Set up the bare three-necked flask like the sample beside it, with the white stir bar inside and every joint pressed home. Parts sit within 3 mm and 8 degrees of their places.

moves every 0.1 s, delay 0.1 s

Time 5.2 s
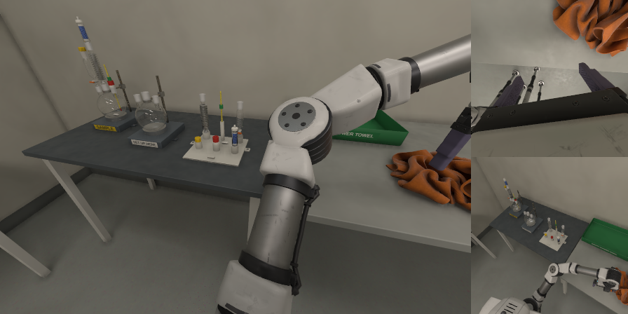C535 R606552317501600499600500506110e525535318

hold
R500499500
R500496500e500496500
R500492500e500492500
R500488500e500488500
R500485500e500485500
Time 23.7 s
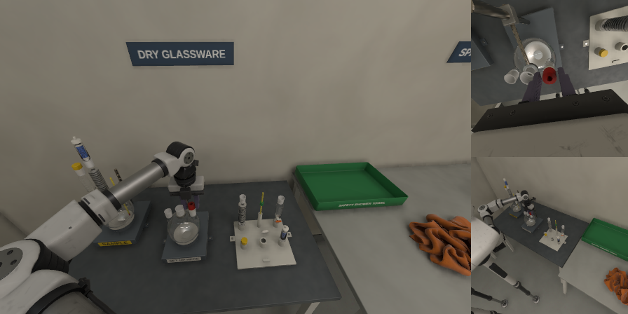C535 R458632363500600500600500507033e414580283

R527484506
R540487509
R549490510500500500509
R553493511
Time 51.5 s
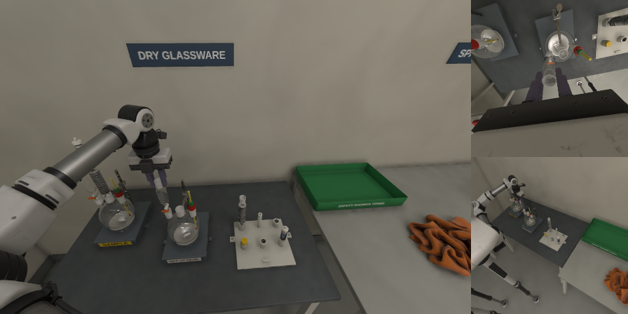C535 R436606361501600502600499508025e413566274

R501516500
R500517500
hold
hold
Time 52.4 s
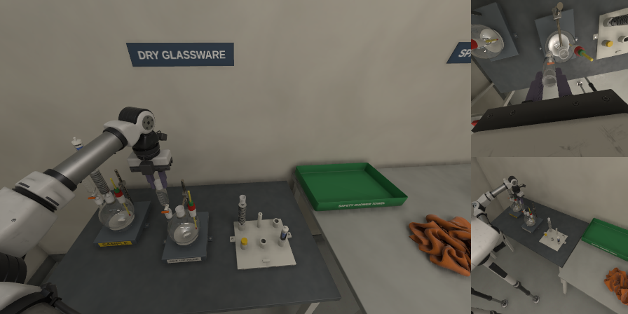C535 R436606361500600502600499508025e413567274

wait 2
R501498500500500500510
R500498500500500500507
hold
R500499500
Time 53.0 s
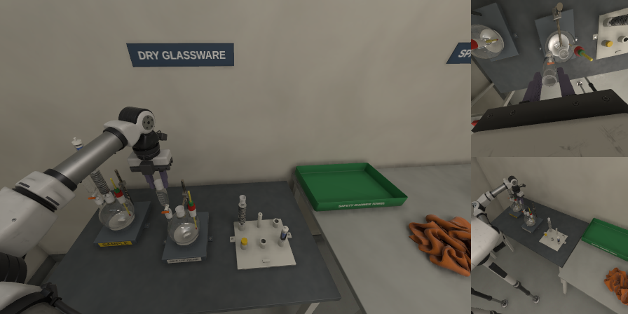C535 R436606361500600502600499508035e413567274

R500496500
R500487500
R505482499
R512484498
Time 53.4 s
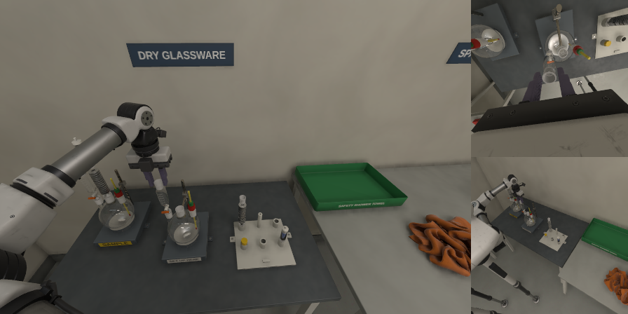C535 R436602361501600502600499508032e413565274

R524491497
R543497495
R549507493499500500512
R550516493
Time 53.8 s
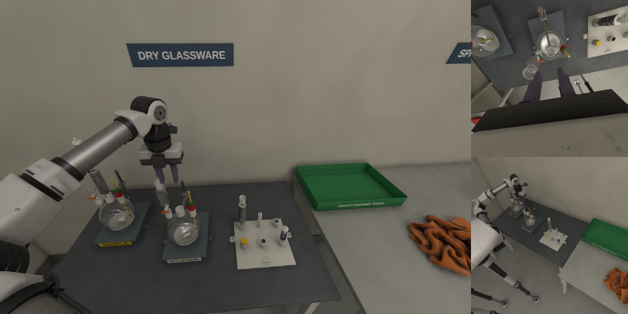C535 R448600360500600502600500508032e414562276

R549523493
R548529494
R545533495
R542536495
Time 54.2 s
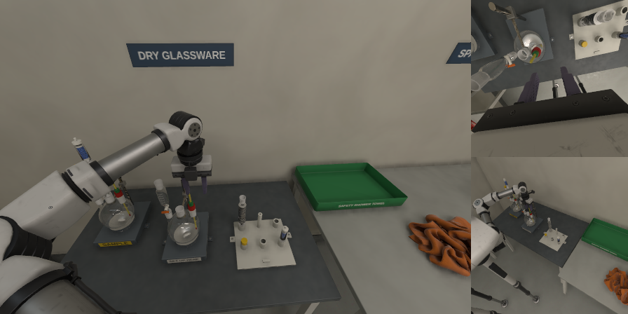C535 R469610357500600501600500508044e416564282

R539539495
R538541496
R536543497
R533544498499500500500
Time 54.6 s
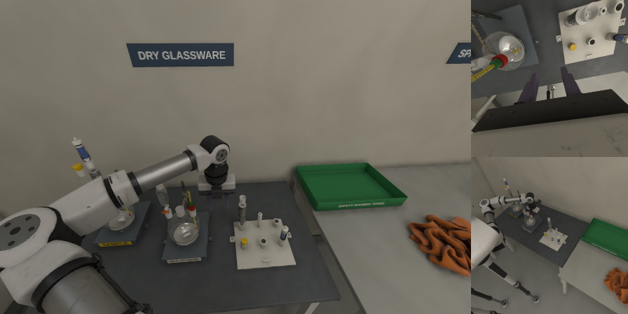C535 R486627355500600501600500508044e419570291

R531546498
R529547498
R526549498
R524550498
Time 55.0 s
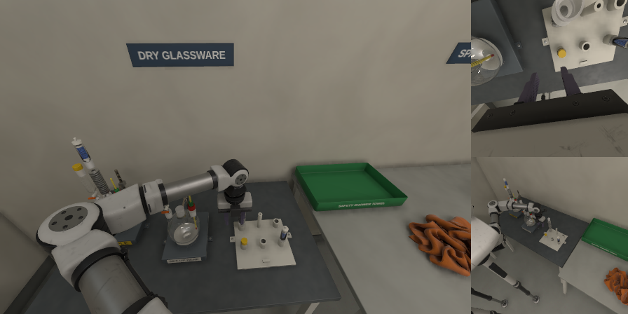C535 R500647354500600499600500508044e424579301

R520550499500500499500
R516550499
R510544500
R505533500
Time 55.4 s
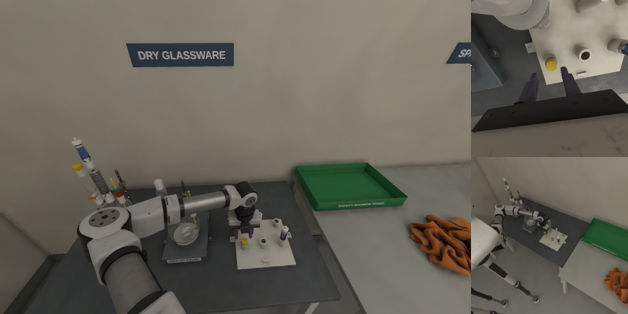C535 R508669353500600499600500508044e430590308

R501521500
R500511500
R499504500
hold
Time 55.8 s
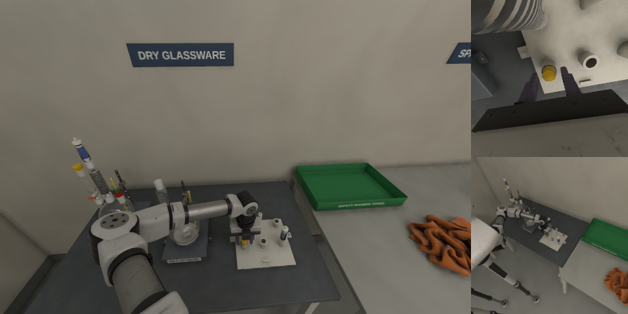C535 R508677353500600499600500508044e432595309

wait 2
R500501501500500500492
R500502502500500500460
R500501502500500500460
R500500501500500500464
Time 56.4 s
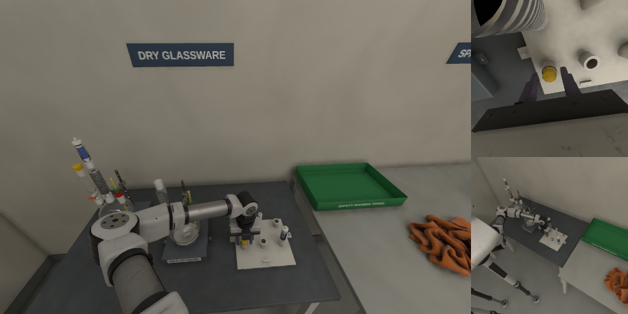C535 R508678354500600499600500508036e432596309

hold
R500498500
R500489500
R499478500
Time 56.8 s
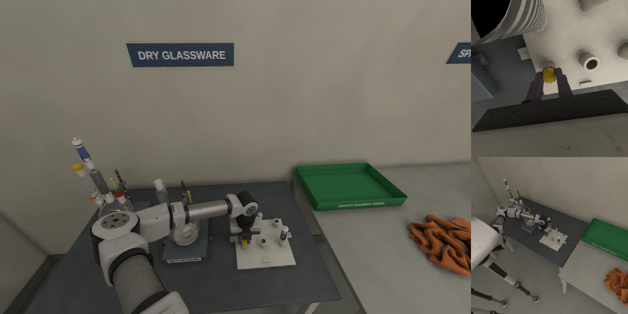C535 R508677354500600499600500508026e432595309

R498464500
R496454500e495478496
R490449500
R483449500
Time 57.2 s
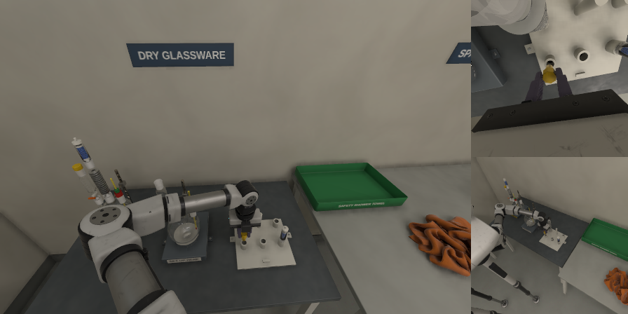C535 R507663354500600500600500508026e430588308

R478450501
R475451501
R472452501
R470454502
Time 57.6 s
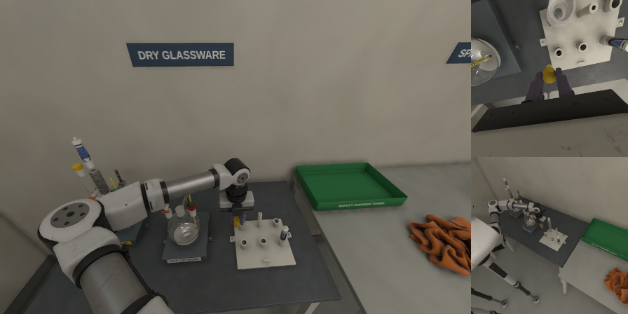C535 R498641354501600500600499508026e424576301

R469455502
R467456503
R465458503
R463460503
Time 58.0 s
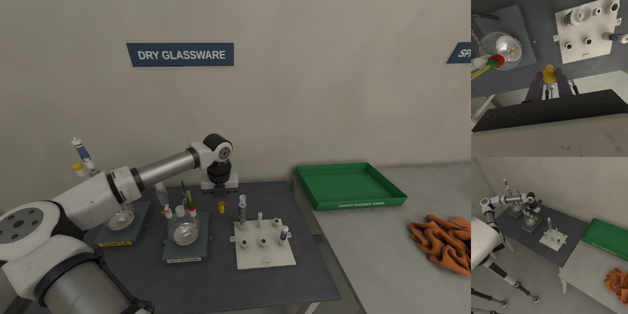C535 R485621355501600500600499508026e420567291

R461461504
R460463504
R458465505
R456467505
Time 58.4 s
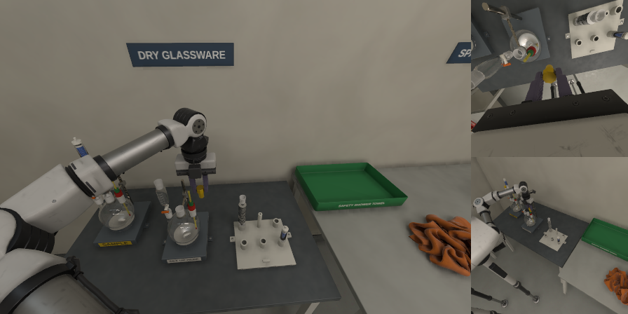C535 R468604357501600500600499508026e417561283

R454470506
R452475506
R455482506
R461489506
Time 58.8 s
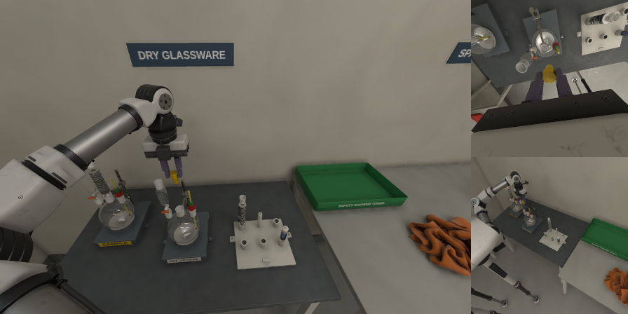C535 R449591359501600499600499508026e416558278

R473498504
R485505502
R494507501
R498505501
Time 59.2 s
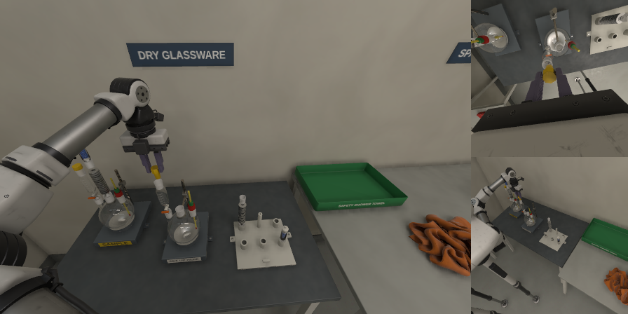C535 R436590361501600499600499508026e416558276

hold
hold
hold
R500502500
R499505500
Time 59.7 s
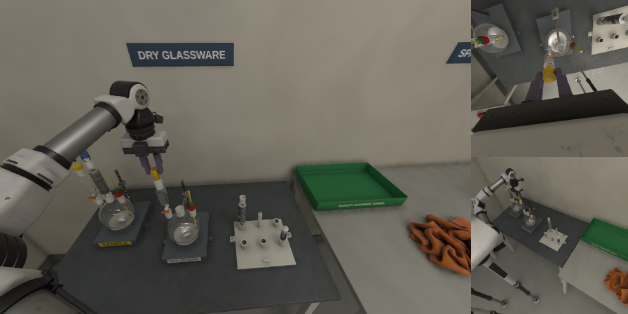C535 R436591361501600499600499508026e415559276

R499509500
R500512500
R500514500
R500514500
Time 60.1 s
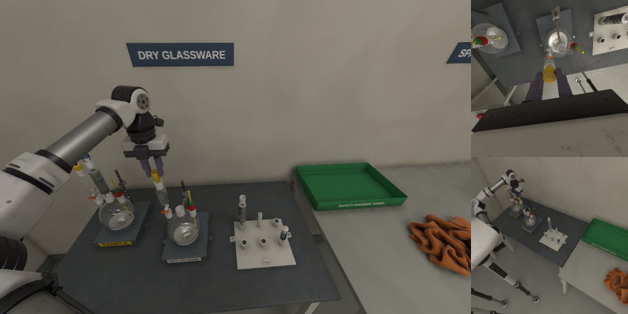C535 R436594361500600499600500508026e415560276

R500514500
R500514499
R500514500
R500515500
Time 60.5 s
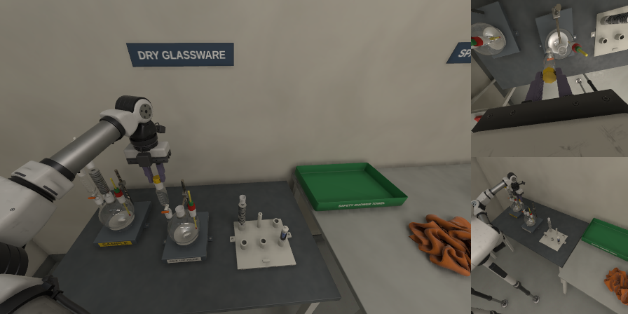C535 R436600361500600500600500508026e414563275

R500516500
hold
R500516500
hold
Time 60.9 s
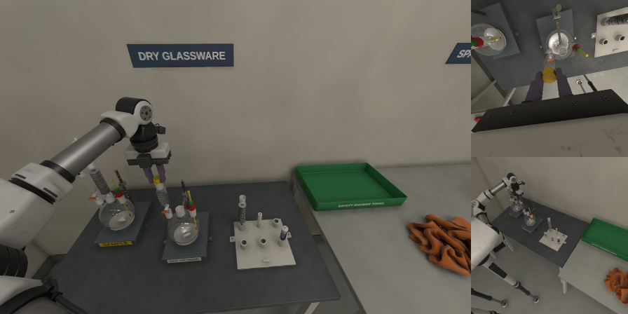C535 R435600362500600501600500508026e413564276

R500514500
R500507500
R500500500
R500498500
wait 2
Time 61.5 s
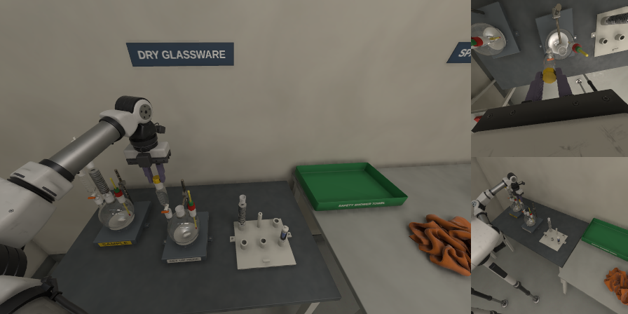C535 R436600361500600500600500508026e414563275

hold
hold
R500498500500500500510
R500498500500500500507
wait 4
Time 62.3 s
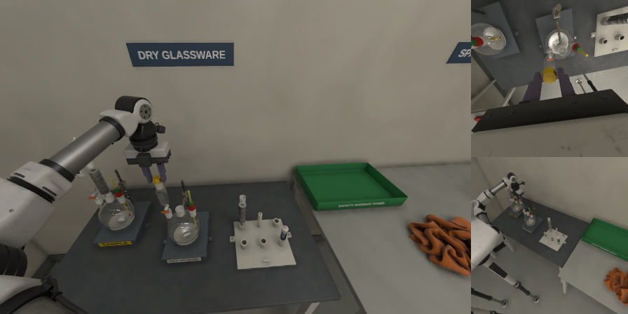C535 R436599361500600500600500508033e414563275

R500496500
R500488500
R503484501
R507486502
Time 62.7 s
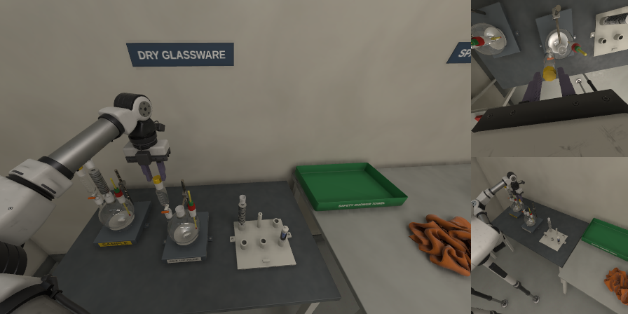C535 R436597361500600500600500508033e414562275

R518491504
R531497507
R541503509500500500512
R547509511
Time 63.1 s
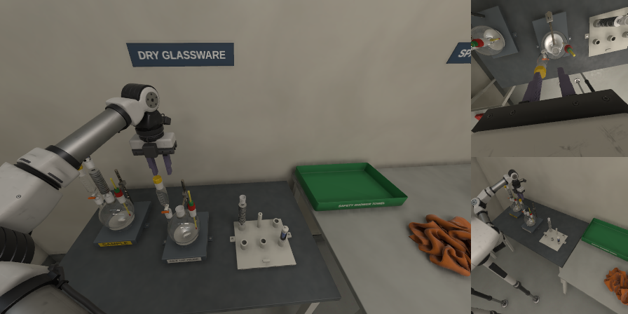C535 R443593363500600500600500508033e416559279

R549514511
R549518511
R548521511
R546523510
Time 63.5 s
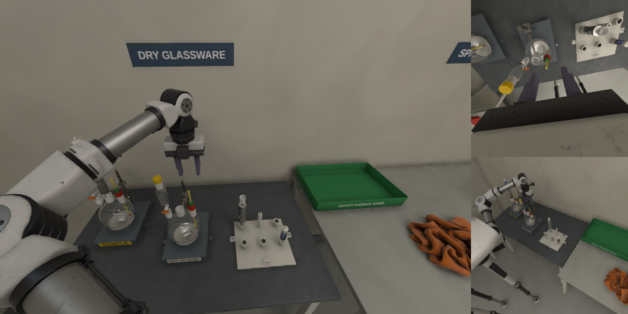C535 R464598367500600500600500508045e421560289

R545525510
R544527510
R543529509
R541532509
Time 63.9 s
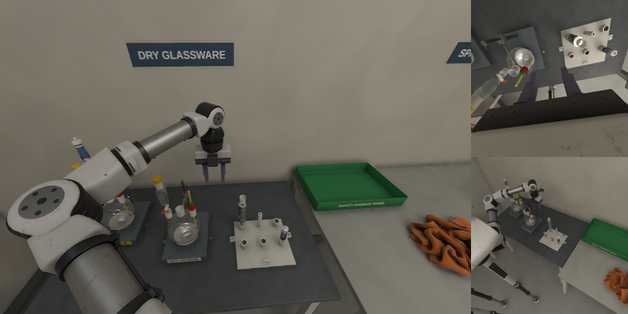C535 R483609371500600500600500508045e427563301

R538535508
R535538508
R529540506501500500500
R521541505
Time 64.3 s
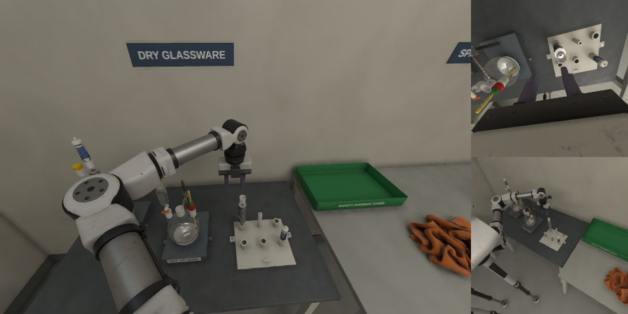C535 R500624375500600499600500508045e435570311

R512537503
R505530501
R501520500
R500510500
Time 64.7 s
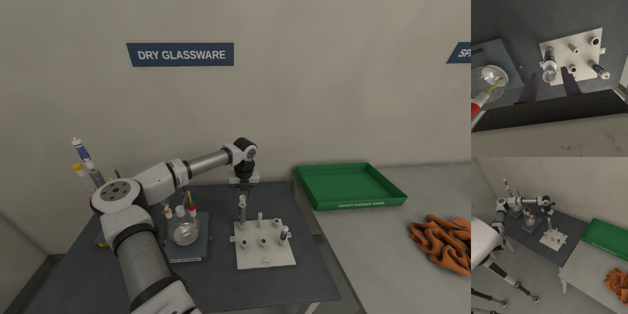C535 R506639376500600500600500508045e438577315

R499504500
hold
hold
R500499500
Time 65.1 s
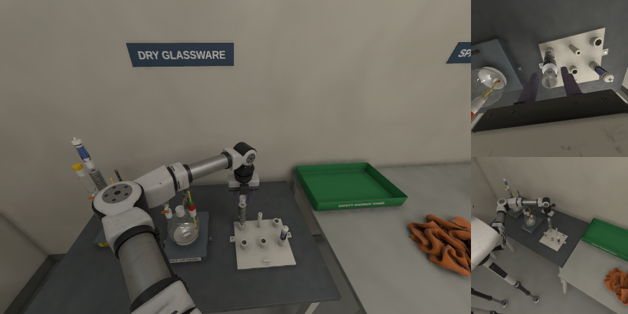C535 R506642376500600500600500508045e438578315

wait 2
R501499500500500500491
R501498501500500500460
R501498501500500500460
R500499500500500500460
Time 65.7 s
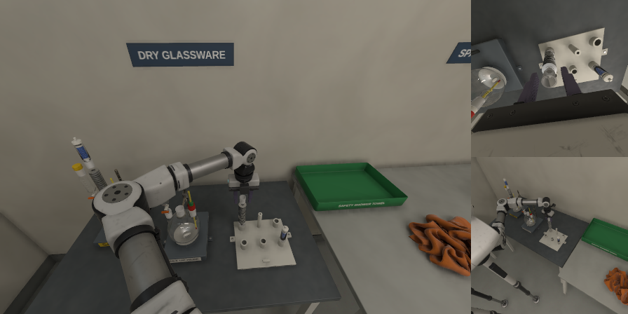C535 R507642376500600500600500508045e438578316

R500500500500500500460
hold
hold
R500498500
R500489500
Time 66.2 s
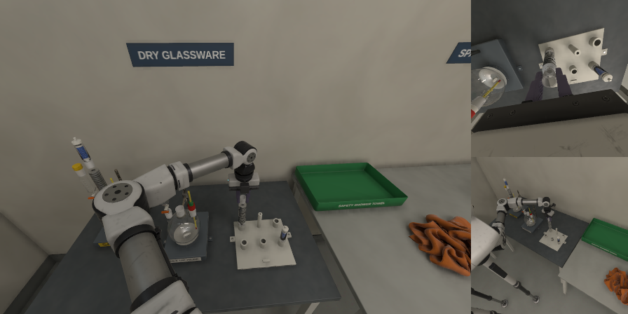C535 R507641376500600500600500508025e438578316

R500476500
R498462500
R495452501
R487448503
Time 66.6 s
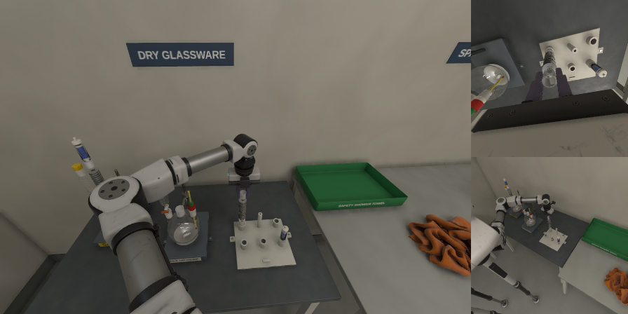C535 R506632376500600500600500508025e438573315

R479449505
R470453506
R464458506
R459462505
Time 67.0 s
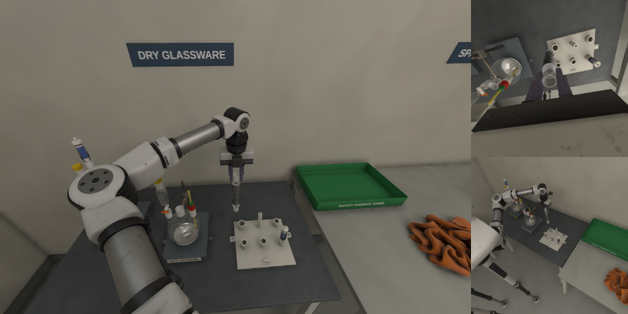C535 R498611378500600500600500508025e437563311

R456465504
R454469501
R452472498
R450475494
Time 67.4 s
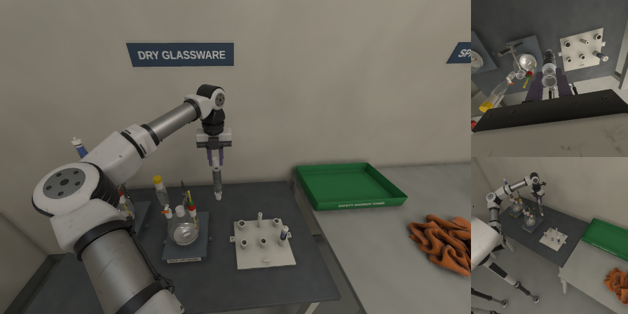C535 R479596380500600500600500508025e432558304

R450478489500500500500
R452482482
R457488475
R466495470
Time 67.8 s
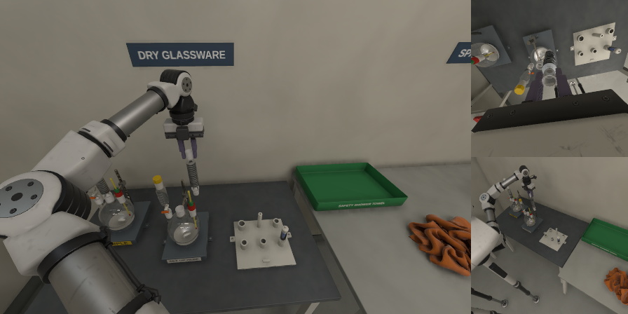C535 R458586375501600500600499508025e426555294

R476502469
R487508476
R495511485
R499509494
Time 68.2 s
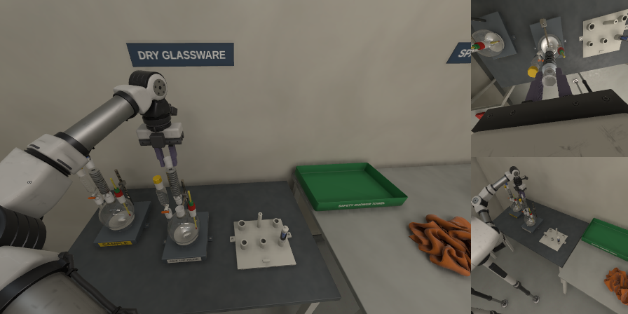C535 R447586363500600501600499508025e418557281

R500505498
hold
R500500500
hold
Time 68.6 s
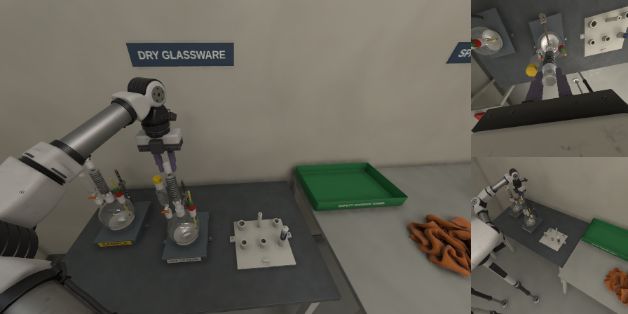C535 R446589362500600500600500508025e417558280

hold
R501501500
R502503500
R502508500
R501511500e498503497
R500513499e497504496
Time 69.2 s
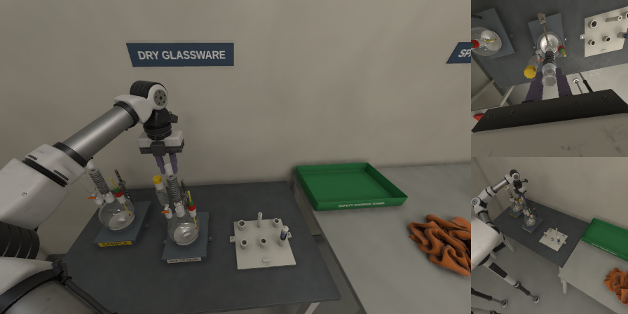C535 R447592362500600500600500508025e417559280

R500513499e497506497
R500514500e497507498
R500514501
R500513500
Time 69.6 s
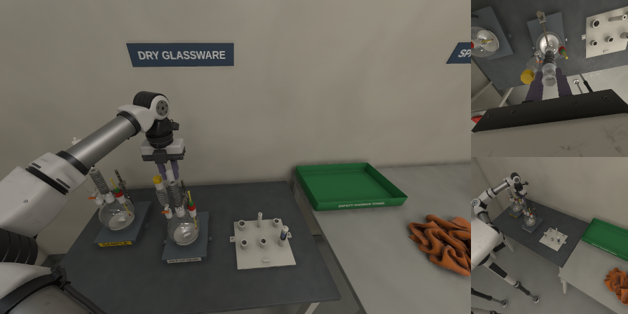C535 R447598362500600500600500508025e416561279

R500514499
R500514499
hold
hold
R500506499
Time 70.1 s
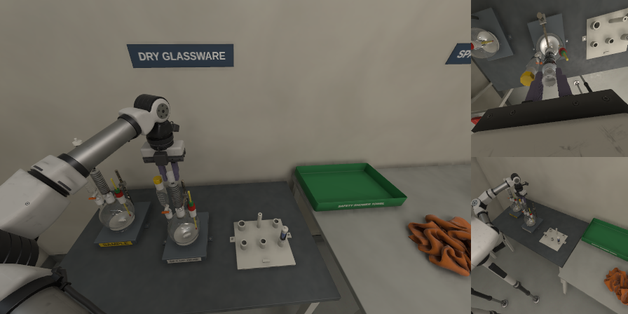C535 R447599363500600502600500508025e415562279

R500500499
R500498499
hold
hold
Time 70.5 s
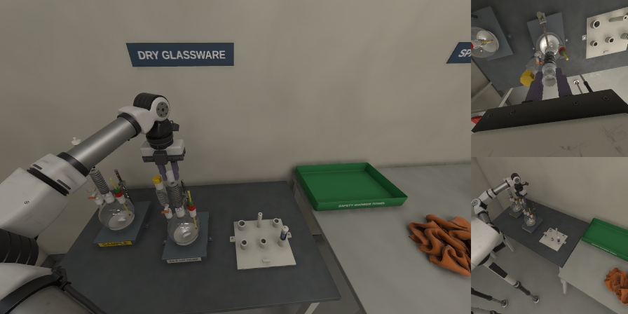C535 R447598362500600501600500508025e415562279

hold
hold
R500498499500500500510
R500498499500500500507
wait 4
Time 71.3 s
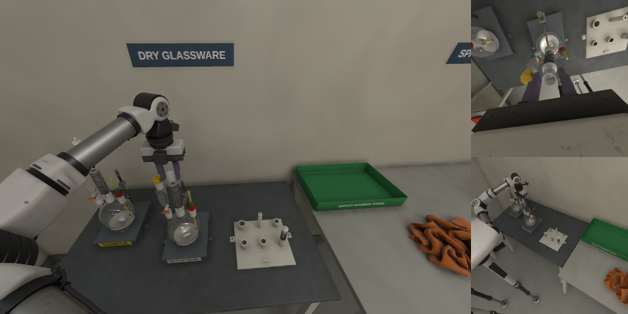C535 R447598362500600501600500508032e415562279

R500495500
R501485500
R504479500
R510481500
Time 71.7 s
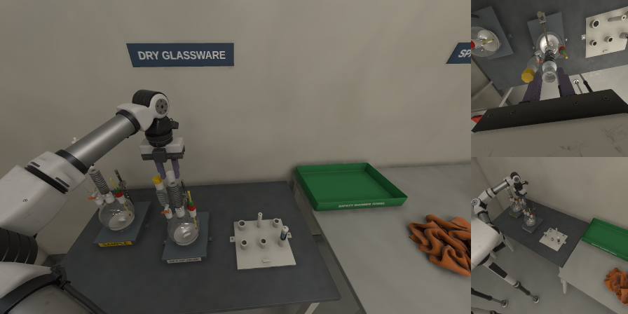C535 R447595362501600501600499508032e416560279

R521488501
R533498501
R543508501
R549516501
